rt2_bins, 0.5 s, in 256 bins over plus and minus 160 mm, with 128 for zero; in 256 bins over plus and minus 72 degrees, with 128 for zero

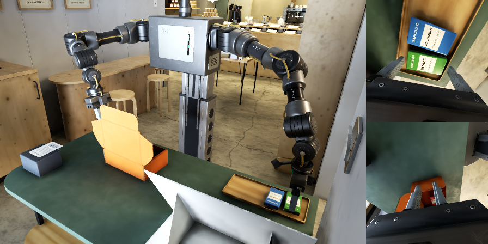R 516 -142 160, -1 24 -97, -100 1 1, 30. L 411 714 37, -1 0 -100, -99 -12 1, 110. Base. Camera 1262 775 672, -77 -49 -42, -55 84 2

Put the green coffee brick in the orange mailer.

0 128 128 128 128 128 128 186 128 128 120 128 128 128 0 128 128 128
